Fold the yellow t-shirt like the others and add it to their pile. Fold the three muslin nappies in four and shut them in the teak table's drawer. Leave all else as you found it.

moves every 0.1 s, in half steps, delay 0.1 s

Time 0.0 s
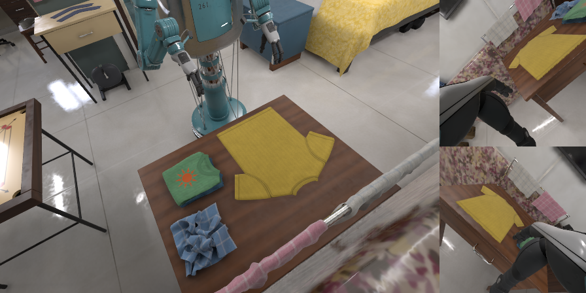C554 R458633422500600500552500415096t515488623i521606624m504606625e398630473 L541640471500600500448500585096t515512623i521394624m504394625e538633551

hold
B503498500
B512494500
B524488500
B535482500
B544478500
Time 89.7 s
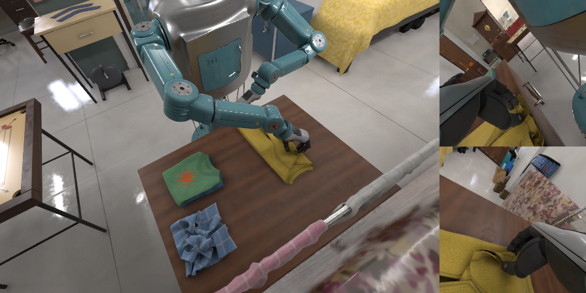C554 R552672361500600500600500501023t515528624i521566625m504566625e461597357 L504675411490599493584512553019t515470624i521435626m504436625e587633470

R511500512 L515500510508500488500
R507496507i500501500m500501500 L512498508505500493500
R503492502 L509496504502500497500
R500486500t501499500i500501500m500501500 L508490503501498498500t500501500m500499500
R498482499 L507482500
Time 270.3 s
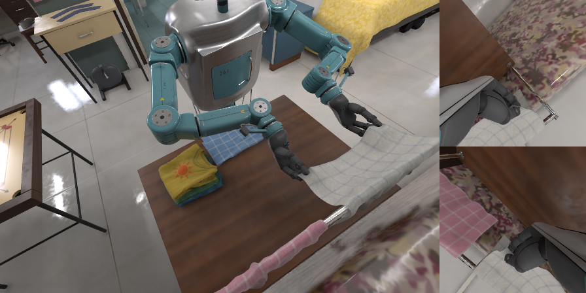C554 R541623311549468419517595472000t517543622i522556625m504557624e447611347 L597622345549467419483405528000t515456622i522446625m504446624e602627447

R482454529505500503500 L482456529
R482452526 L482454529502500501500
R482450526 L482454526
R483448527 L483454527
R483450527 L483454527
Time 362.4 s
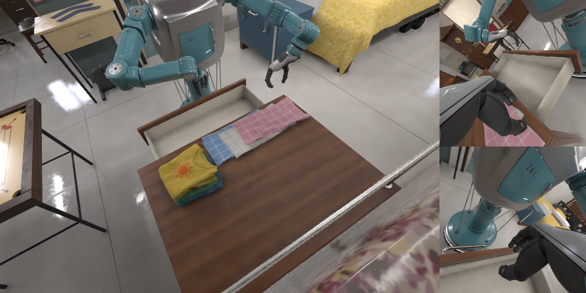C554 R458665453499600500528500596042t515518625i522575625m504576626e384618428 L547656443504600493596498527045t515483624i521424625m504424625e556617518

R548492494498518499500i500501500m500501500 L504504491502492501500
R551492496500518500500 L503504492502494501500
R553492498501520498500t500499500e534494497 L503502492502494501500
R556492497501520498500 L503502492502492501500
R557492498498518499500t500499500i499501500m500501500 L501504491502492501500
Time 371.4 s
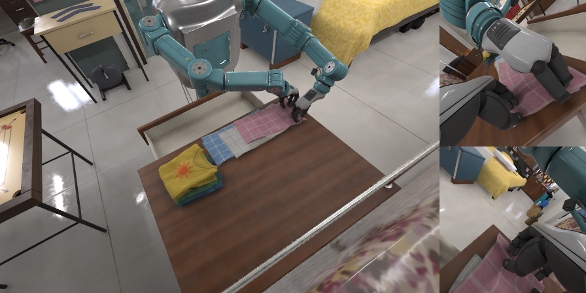C554 R558676426502600501585498552017t515532624i521564625m504565625e467619417 L568676406499600499585502552018t515469624i521436625m504436625e572625483

R498502499t501504499i500498500m500499500 L498502499t501495499i500502499m500501500
Rt501511497i500493498m500497499 Lt501489497i500506498m500503499
Rt501513496i500492497m500496498 Lt501489497m500503499
Rt501510497i500493498 Lt501492498i500504499
R498500499t501508497i500495498m500497499 L498500499t501490497i500506499m500504499
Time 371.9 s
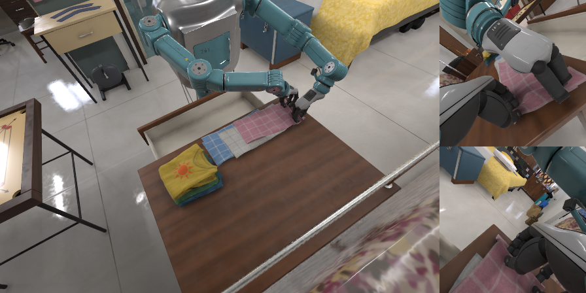C554 R557676426502600501585498552004t516541621i521557623m504562624e467620417 L568676406499600499585502552006t516461622i521441624m504438625e572625483

Rt501507498i500495499 Lt501491497
R498500499t501507498m500498500 Lt501491497i500506498m500505499
Rt501508498i499494499m500498500 L498502499t501491497i499506498
R498500499t501508497i499493498m500497500 Li499507498m501504499
Rt501509497i499492498 L498502499t500491496m501504498
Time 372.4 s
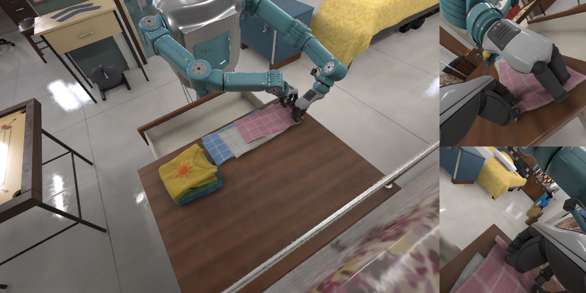C554 R557676426502600501585498552001t516543622i521557624m504559624e467620416 L567676405499600499585502552000t516457622i521443624m504441624e572625483

R498502499i500492497m500497499 L498502499t501490496i500508497m500504498
R498502499t501510496i500491497m500497499
Rt501511496 L498502499m500504499
Rm500497499
hold
hold
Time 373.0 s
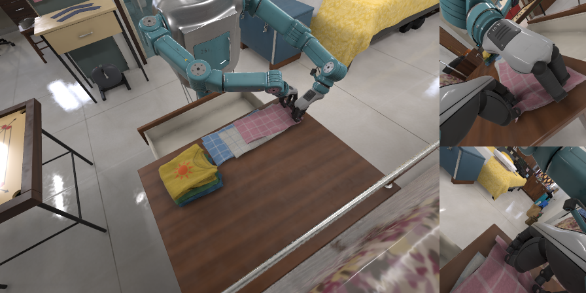C554 R556676425502600501585498552000t516542622i521557625m504557624e466620416 L567676405499600499585502552000t516457622i521444624m504443624e572625483

Rm501496499
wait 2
Ri499490497
R498498499 L498498499
R497490498t501512496 L498492499
R495482497499500502500i500490496 L497484498
R496476499t501513495m500496499 L495476497
R496472499i500489496e495478487 L495472497501500498500
R495470497 L495470497
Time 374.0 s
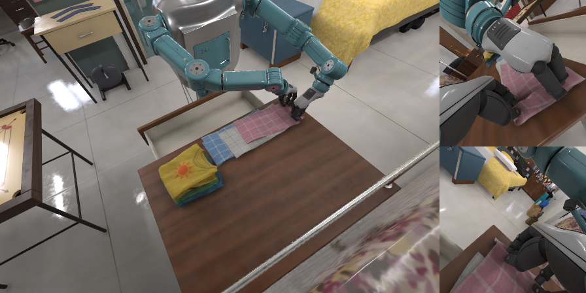C554 R556673425501600500585499552000t516542623i521557625m505557624e465618414 L566673405499600499585502552000t516457622i521443624m504443624e572624483

R493472495 L494470498
R494472498t501513495 L492472497
R494474498499500502500 L494476498
R495478497m500495498 L495480497
R497486498 L498486499
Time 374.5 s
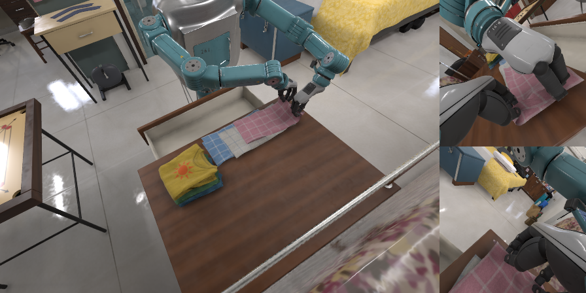C554 R554666424501600500585500552000t516542623i521557625m505557625e464613411 L565666404500600500585501552000t516457622i521443624m504443624e573621483

L498494499
Rt501514495
L500500500501500498500
hold
Ri499488495
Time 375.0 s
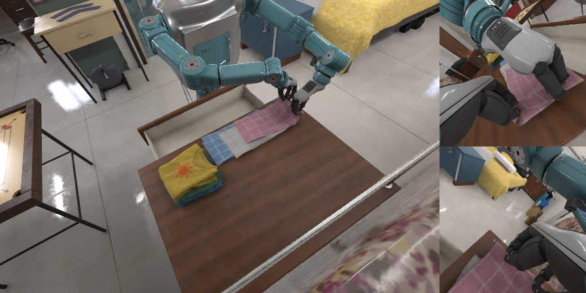C554 R554664424500600500585500552000t516543623i521557625m504557625e463612411 L564664404500600500585500552000t516457622i521443624m504443624e573620482

Ri499487495
R499498502 L498500499
R492492497 L493492495
R487484491 L486484493
R482478488 L481478489
R481476489 L481476489
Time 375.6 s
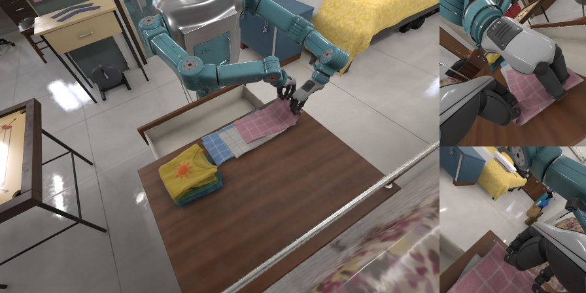C554 R552662423500600500585500552000t516542623i521557625m504557625e462612409 L562662403500600500585500552000t516457622i521443624m504443624e573620482

R480476491 L481476489e498484492
R478474490 L478474490
R476472489 L476472489
R474472489 L474470489m500503499
R472470488 L474470489
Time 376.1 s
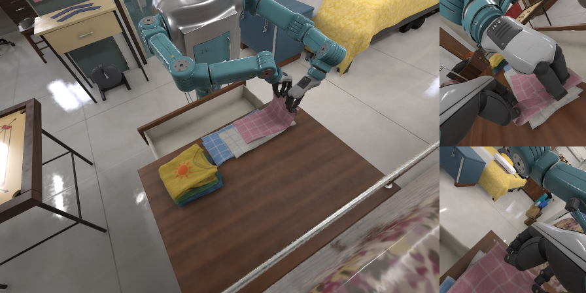C554 R546655420500600500585500552000t516542623i521557625m504557625e456609405 L557655400500600500585500552000t516457622i521443624m504443624e572616479

R472468488 L472468488t501489496
R471466490e475476483 L472466488i499508497
R471464490 L471464490
R470464491 L468464490
R468462490 L468462490i500509497
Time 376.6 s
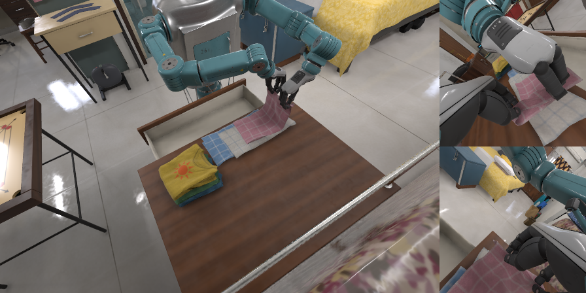C554 R538646418500600500585500552000t516542623i521557625m504557625e448604400 L549646397500600500585500552000t516457622i521443624m504443624e570613476

R468460490 L468460490t501489496
R466458489 L466458489
R464458489 L465456491m500504499
R462456488 L461456490
R459452489 L459454489t501488495i499510496m500504498
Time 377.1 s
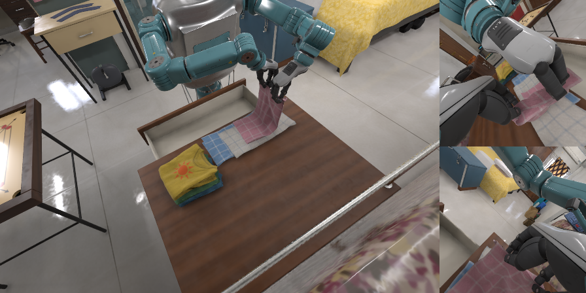C554 R529635415500600500585500552000t516542623i521557625m504557625e440599397 L540635395500600500585500552000t517457622i521443625m504443625e567608472

R456450489 L456452489
R454450490e461472490 L455448491
R454448493e461470493 L454448493
R453450497e463474494 L455450495
R456452501e466478496 L457450499e485468490
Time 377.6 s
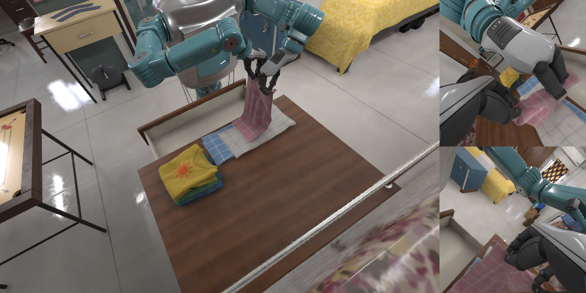C554 R517622413501600500585500552000t516542623i521557625m504557625e430593394 L528622393500600500585500552000t516457622i521443624m504443624e561601468

R462454506e472480498 L461454504e490472493
R468456512e478478500 L466456511e494476498
R474460521 L474460521
R478464529 L478464529
R482466541 L483466542
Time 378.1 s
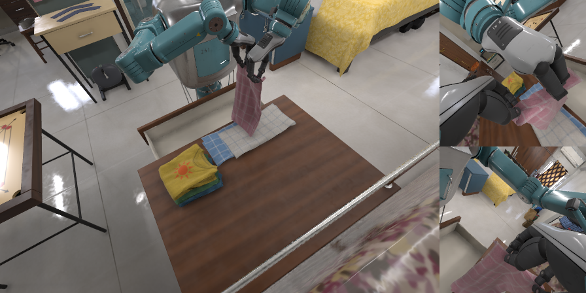C554 R508610416501600500585500552000t516542623i521557625m504557625e423587394 L519610396500600500585500552000t516457622i521443624m504443624e559594466

R485466553 L485466553
R487470561 L487470561
R489476565502500501500 L489478565
R492486565e505474506 L492488565
R493494566e508478506 L495494564
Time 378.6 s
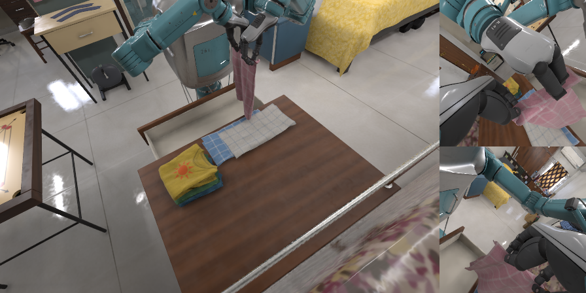C554 R505603431500600500586500552000t516542623i521557625m504557625e423582395 L516603411501600500585500552000t516457622i521443624m504443624e566594471

R497500568 L498500567
R501502569 L501502569
R504502571 L504502571
R506504569 L507506568e533510540
R507506561 L508506559
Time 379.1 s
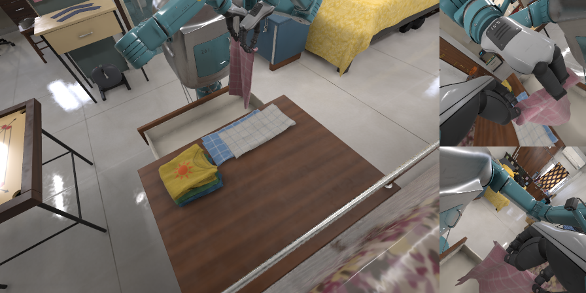C554 R505603449500600500586500552000t516542623i521557625m504557625e428577397 L516603429500600499585500552000t516457622i521443624m504443624e575598479

R509508550 L508508549
R508512537 L507512536
R508518527 L509516526
R506530519 L508528520
R507544515 L506544516
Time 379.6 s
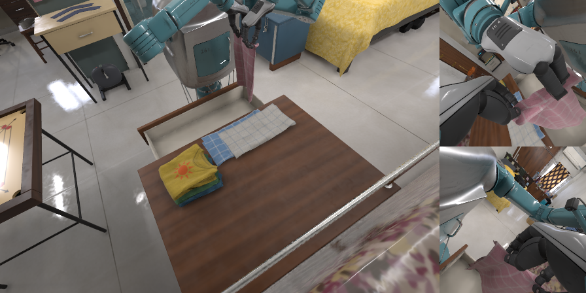C554 R507606460500600500586500552000t516542623i521557625m504557625e435574399 L518606440500600500585500552000t516457622i521443624m504443624e581601487

R506552512 L506554512
R505556511e509520497 L506556509
R502554508e507518497 L503554507
R502550504e504516498 L502550504
R502544501e504518498 L502544501
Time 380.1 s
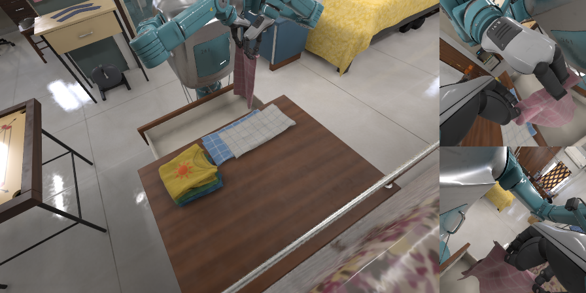C554 R509620463500600500585500552000t516542623i521557625m504557625e437579398 L520620443500600500585500552000t516457622i521443624m504443624e584610493

R500542500e502520497 L499542502
R500540500e502526494 L500540500
R500536500e504520498 L500536500
R500534500e501520496 L500534500
R500532500 L500532500
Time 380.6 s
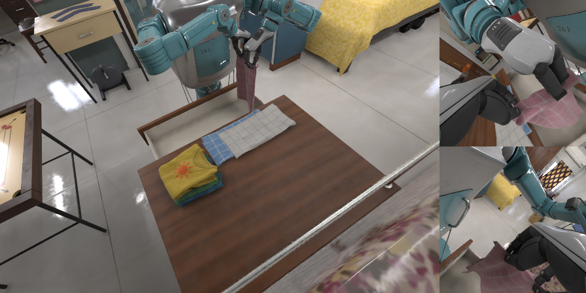C554 R509631463500600500585500552000t516542623i521557625m504557625e438584397 L520630443500600500585500552000t516457622i521443624m504443624e585617497

R500530500 L501530498
R499526502 L500526500
R499516502 L500516500
R500506500
hold
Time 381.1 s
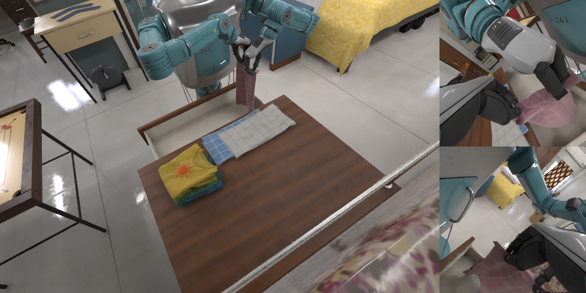C554 R509637463500600500585500552000t516542623i521557625m504557625e439588397 L520637443500600500585500552000t516457622i521443624m504443624e584621499

L500500500
hold
hold
hold
hold
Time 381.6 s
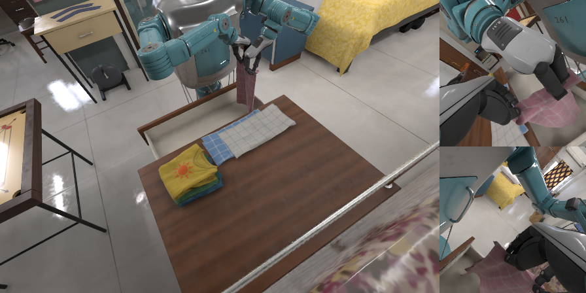C554 R509637463500600500585500552000t516542623i521557625m504557625e439588397 L520637443500600500585500552000t516457622i521443624m504443624e584621499

hold
hold
hold
hold
R500506500 L498506499
R498512499 L498512499
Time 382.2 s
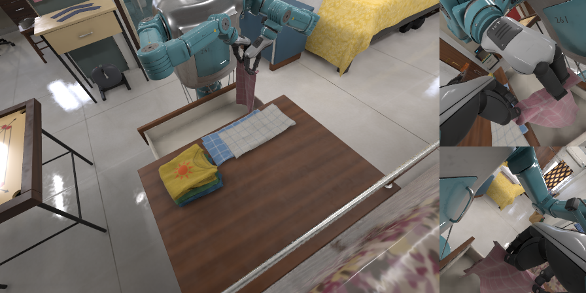C554 R509637463500600500585500552000t516542623i521557625m504557625e439588397 L520637443500600500585500552000t516457622i521443624m504443624e584621499

R498516499 L498516499
R497516498 L498516499
R495518497 L497518498
R493520495 L493520495
R489522495 L488522492
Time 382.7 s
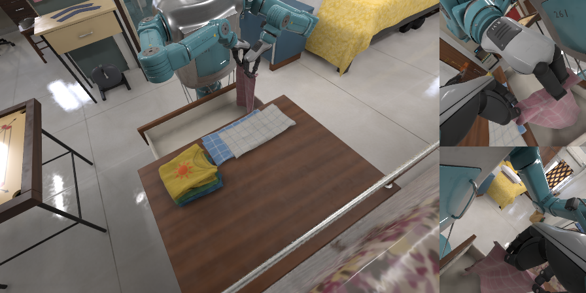C554 R508641462500600500585500552000t516542623i521557625m504557625e438591396 L519641442500600500585500552000t516457622i521443624m504443624e584623500

R482522490 L484522489
R474522485 L474522485
R469524478 L468524480
R464526478 L464526478
R464528478 L464528478
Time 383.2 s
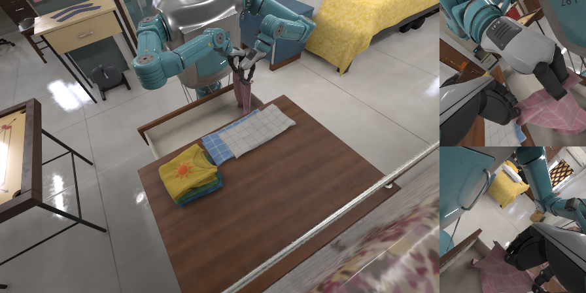C554 R502647458500600500585500552000t516542623i521557625m504557625e431595394 L513647438500600500585500552000t516457622i521443624m504443624e581627496

R466530479e456512494 L464530478
R466532479 L467532477
R466534479 L467532477
R464536478 L466534479
R467536477 L466536479
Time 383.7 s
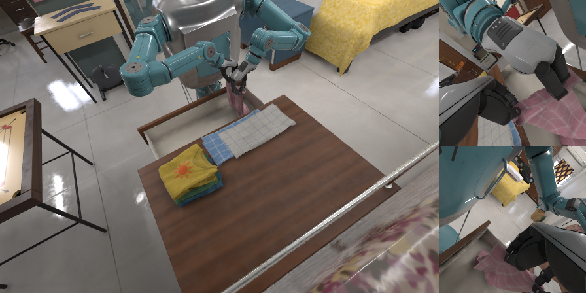C554 R493656453500600500585500552000t516542623i521557625m504557625e419600393 L503655433500600500586500552000t516457622i521443624m504443624e574631490

R466536479 L466536479
R466536479 L466536479
R466538479 L466538479
R469538478 L469538478
R470536480 L470536480
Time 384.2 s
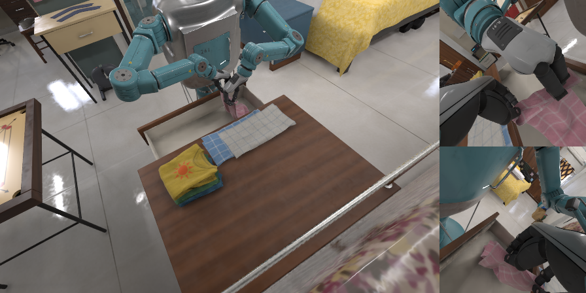C554 R483665447500600501585500552000t516542623i521557625m504557625e405605394 L494665427500600500585500552000t516457622i521443624m504443624e567636485

R471536482 L471536482
R471534482 L473534483
R474534482e469504510 L473532483
R475532483e472502510 L475530483
R479528485e474504509 L479530485
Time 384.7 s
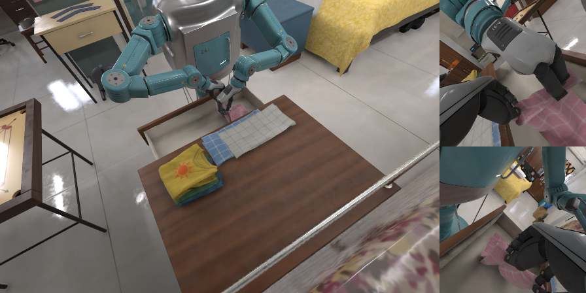C554 R476675443500600500585500552000t516542623i521557625m504557625e395608397 L487674423500600500586500552000t516457622i521443624m504443624e559640482

R479526488e477506509 L480528486
R481526489 L482524488
R485522490 L484520491
R492512494 L491512496
hold
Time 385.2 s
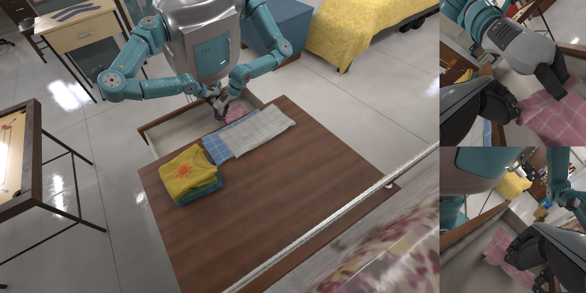C554 R471681440500600500585500552000t516542623i521557625m504557625e389610399 L482681420500600500585500552000t516457622i521443624m504443624e554642480

L500500500
R500500500
hold
R505494503 L505494503
R513486509 L513486509
R523476513 L521476512
R526470515 L526470515
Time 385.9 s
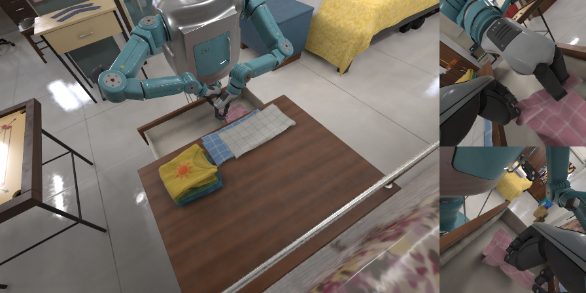C554 R473679441500600500585500552000t516542623i521557625m504557625e390610399 L484679421500600500585500552000t516457622i521443624m504443624e555642481

R529466518 L529466518
R531462522 L534464521
R535458524 L536458522e537476513
R537454523 L536454522
R537450523 L536450522
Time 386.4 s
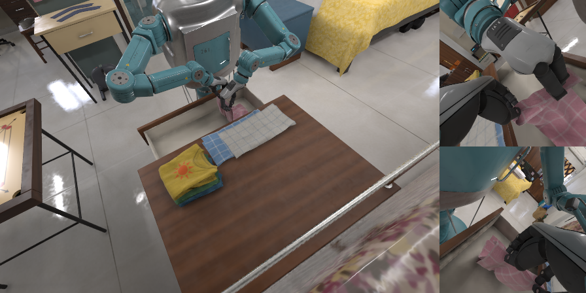C554 R481669446500600500585500552000t516542623i521557625m504557625e400608396 L492669426500600500585500552000t516457622i521443624m504443624e563638484

R537448523 L537448523
R536446522 L537446523
R536446522e552464495 L536446522
R534446521 L534446521
R534444521 L532446520
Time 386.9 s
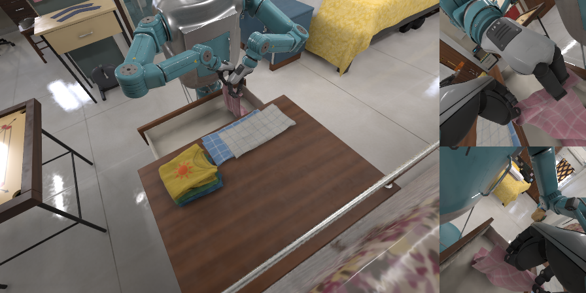C554 R491655452500600500585500552000t516542623i521557625m504557625e413601393 L502655432500600500585500552000t516457622i521443624m504443624e572632488

R530446520 L531446519
R526448518 L527448517
R523452516 L523452516
R521456515 L521456515
R519460511 L519460511
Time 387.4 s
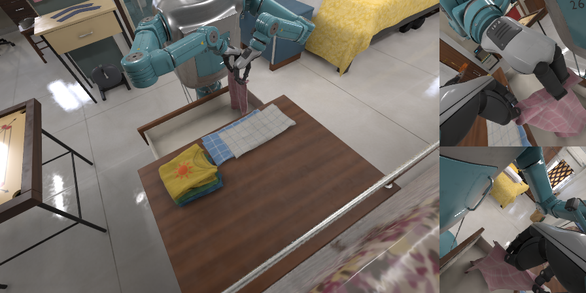C554 R498642456500600500585500552000t516542623i521557625m504557625e424592394 L509642436500600500585500552000t516457622i521443624m504443624e578625490

R516466509 L516466509
R512476508 L510476507
L505488503
hold
hold
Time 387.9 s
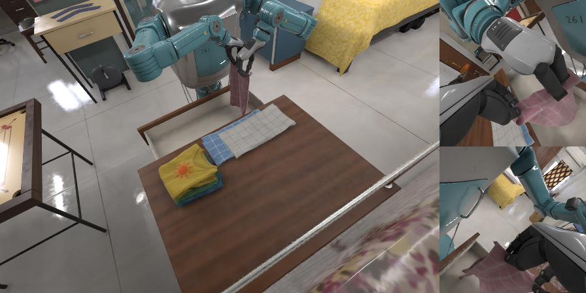C554 R501635458500600500585500552000t516542623i521557625m504557625e429588395 L512635438500600500585500552000t516457622i521443624m504443624e580621491

hold
R500500500
hold
hold
hold
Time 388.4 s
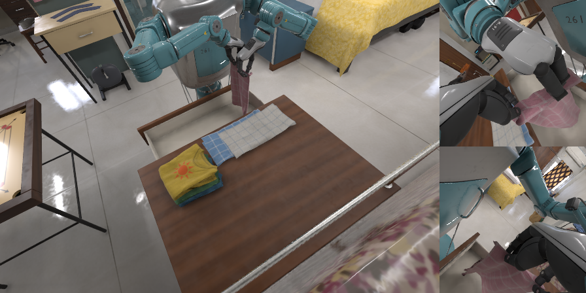C554 R501636458500600500585500552000t516542623i521557625m504557625e429588395 L512635438500600500585500552000t516457622i521443624m504443624e580621491

hold
hold
hold
hold
hold
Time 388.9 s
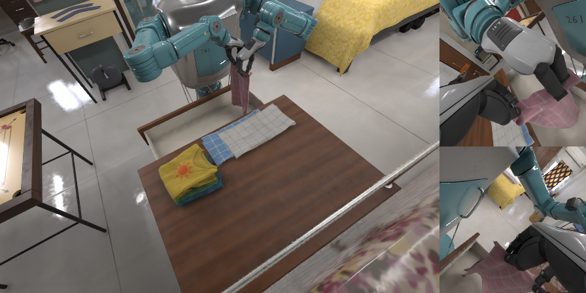C554 R501636458500600500585500552000t516542623i521557625m504557625e429588395 L512635438500600500585500552000t516457622i521443624m504443624e580621491

hold
hold
hold
hold
hold
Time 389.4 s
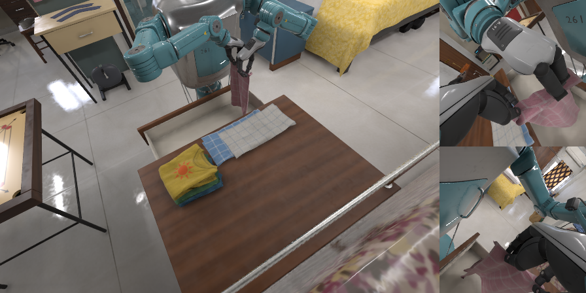C554 R501636458500600500585500552000t516542623i521557625m504557625e429588395 L512635438500600500585500552000t516457622i521443624m504443624e580621491

hold
hold
hold
hold
hold
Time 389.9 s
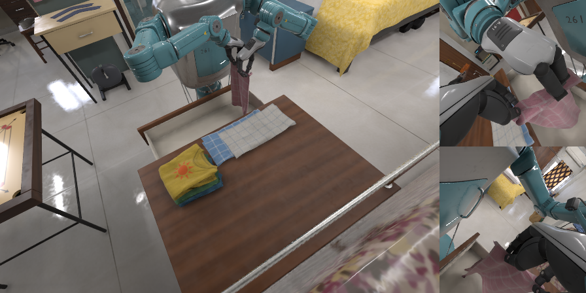C554 R501636458500600500585500552000t516542623i521557625m504557625e429588395 L512635438500600500585500552000t516457622i521443624m504443624e580621491

hold
R495504497502500501500 L495504497
R488508492503500502500 L490510493
R485512490505500503500 L485512490
R484512489507500505500e476508496 L484512489
R482512488507500505500 L481512489
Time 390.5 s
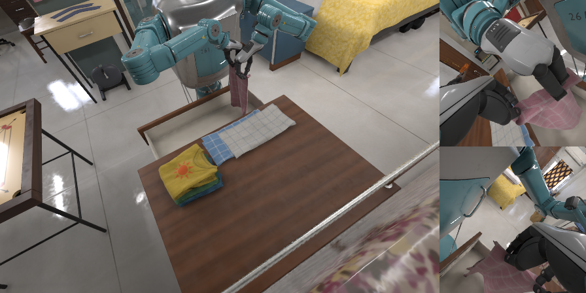C554 R499637457498600503585500552000t516542623i521557625m504557625e426590394 L510637437500600500585500552000t516457622i521443624m504443624e579621490

R480514486507500505500 L479514488
R479514485508500506500 L479514485
R478514482508500506500 L477514484
R476514481508500506500 L475512483
R474514482508500506500 L473512483
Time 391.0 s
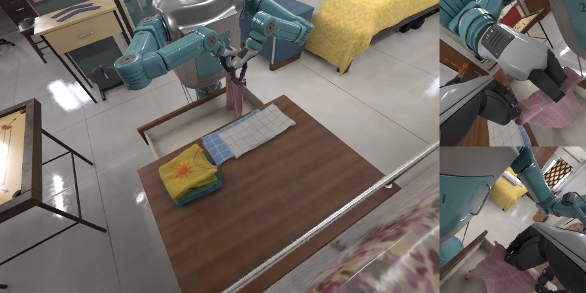C554 R493641453494599510585500552000t516542623i521557625m504557625e418593393 L504641433500600500585500552000t516457622i521443624m504443624e575623486

R472510481507500505500 L472512481
R470510480 L470510480
R468510480502500501500 L468508480
R466508479 L466508479
R463508477 L463506477
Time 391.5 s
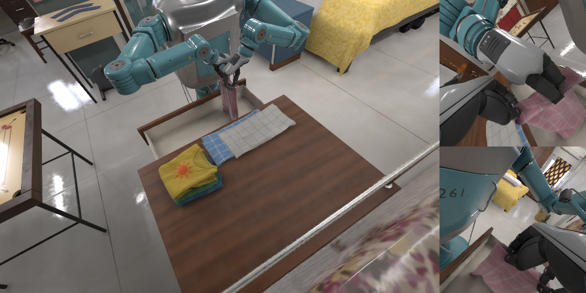C554 R485644448492599515586500552000t516542623i521557625m504557625e407597394 L496644428500600500586500552000t516457622i521443624m504443624e569624480

R461508476e447500510 L461506476
R461508476 L461508476
R463510477 L464510475
R463512477 L461512476
R463514477 L461514476
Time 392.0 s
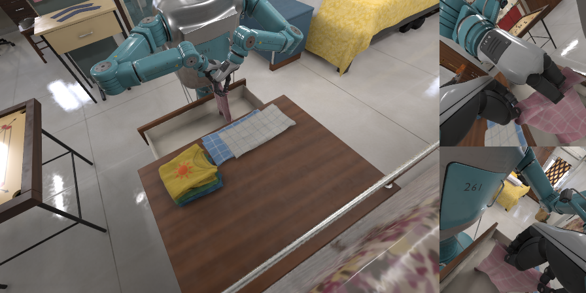C554 R475646442492599514586500552000t516542623i521557625m504557625e393599397 L486646422500600500585500552000t516457622i521443624m504443624e561624473

R461514476 L463514477
R461516476 L464516475
R463520477 L464520475
R464522478497500501500 L463522477e470498484
R464524478496500499500 L463524477e474490485
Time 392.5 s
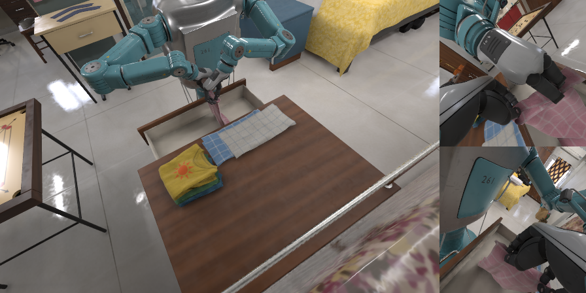C554 R465651436492599514586500552000t516542623i521557625m504557625e380601402 L476650416500600500586500552000t516457622i521443624m504443624e552625468

R463526479495500497500 L464524478e478482482
R463528479495500497500t501514494 L466528479e480480484
R464530478495500497500 L467530477e479480485
R466532479494500498500 L467530477e476482486
R468534480494500498500 L468532480e474484485
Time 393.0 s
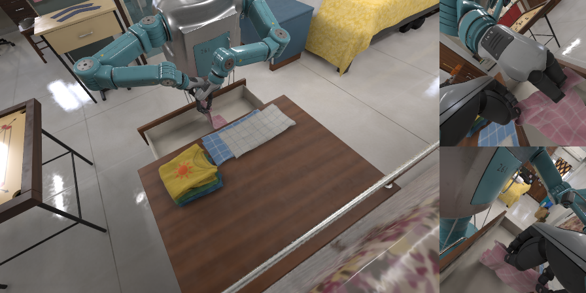C554 R455658430494599510586500552000t516543623i521557625m504557625e369602410 L466658410500600500585500552000t516457622i521443624m504443624e545621463

R469534481495500497500 L469534481e473486486
R469534481495500497500 L472534481e472488488
R471534482495500497500 L472536481e468500490
R473536483 L473536483e466510493
R474536485496500499500 L474536485
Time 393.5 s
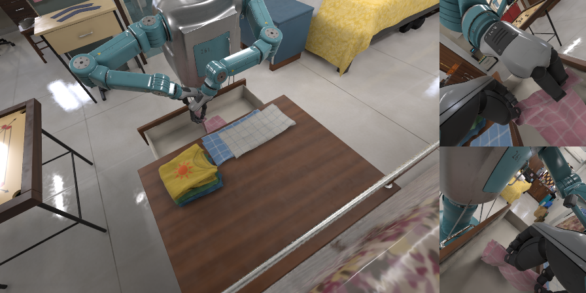C554 R447667425497600505586500552000t516543623i521557625m504557625e362602417 L458667405500600500585500552000t516457622i521443624m504443624e537618460

R474534485494500498500 L475534483
R477534487 L477534484
R479532485497500498500 L477532487
R479532488497500498500 L481532489
R481530489497500498500 L482530488
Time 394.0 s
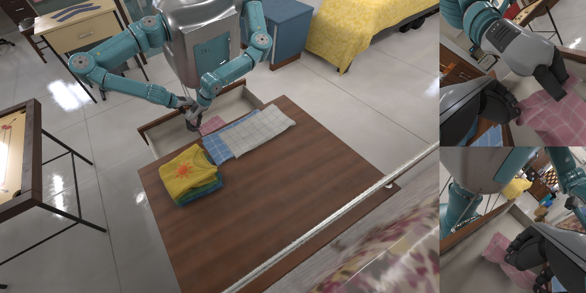C554 R441676421499600502585500552000t516543623i521557625m504557625e359602421 L452676401500600500585500552000t516457622i521443624m504443624e527622460

R484528489 L484528489
R487524491498500499500 L487524491
R491514496 L492514494
hold
R500500500
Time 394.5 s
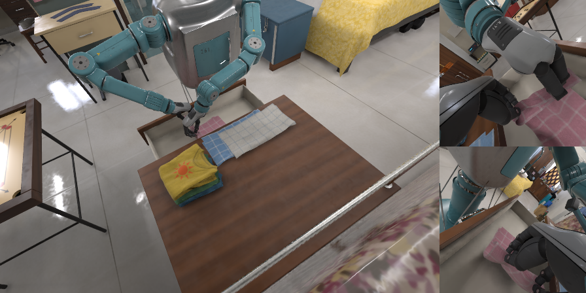C554 R438682419500600501585500552000t516543623i521557625m504557625e357603422 L449682399500600500585500552000t516457622i521443624m504443624e520625460

L500500500
hold
R502500501 L503500502
R505500503501500496500 L507500505502500497500
R508502506502500494500 L510502507503500495500
R510502507505500493500 L513502509505500493500
R513504506506500492500 L518504510506500492500
